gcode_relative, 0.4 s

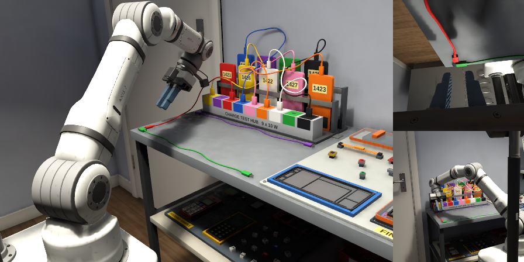R 504 285 847, -70 11 -70, -15 -99 0, 20. Base. Camera -181 -621 1152, 63 70 -34, 72 -69 -7

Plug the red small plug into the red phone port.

G91 G1 X1.1 Y5.7 Z-23.2 A0.8 B8.0 C0.0 S19.9
